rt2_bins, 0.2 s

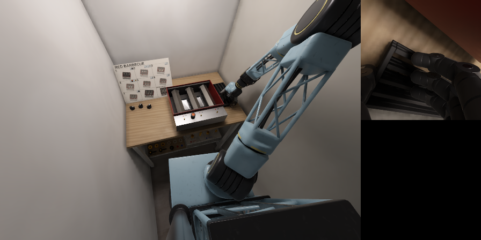R 649 -255 51, 25 20 -95, 75 58 32, 58, tips 0 -87 174, 30 -5 165, 0 -6 165, -30 -6 165. Base. Camera 9 194 795, 53 -7 -84, -13 -99 0

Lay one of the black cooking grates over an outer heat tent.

0 138 130 128 128 128 128 157 128 127 129 128 128 128 128 128 128 128 128 128 128 128 128
